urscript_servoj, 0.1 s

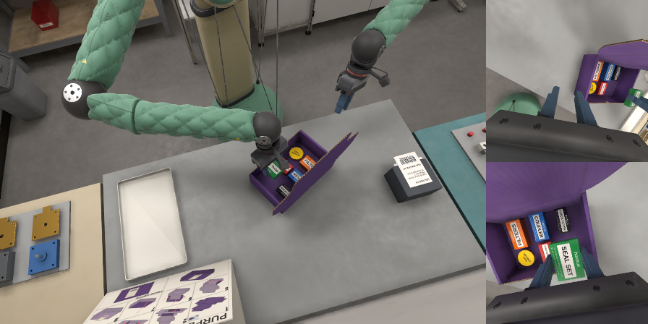R joints 57 56 -73 109 62 -79 43, 742 -299 974, 17 2 -98, 16 -99 0, 48. L joints 71 39 -90 114 65 -63 88, 703 11 1010, 20 -34 -92, 15 -92 37, 30. Torso joints 852. Base. Camera 1020 -512 1802, -39 16 -91, 53 84 -8
servoj([1.0015, 0.9720, -1.2683, 1.9065, 1.0880, -1.3760, 0.7498]) # right
rq_move(143) # right
servoj([1.2473, 0.6816, -1.5699, 1.9830, 1.1304, -1.0955, 1.5371]) # left
rq_move(185) # left
set_torso([0.852])
set_base([0.000, 0.000, 0.0000])

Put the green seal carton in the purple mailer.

servoj([0.9809, 0.9659, -1.2746, 1.8913, 1.0689, -1.3543, 0.7469]) # right
rq_move(166) # right
set_base([0.000, 0.000, 0.0002])
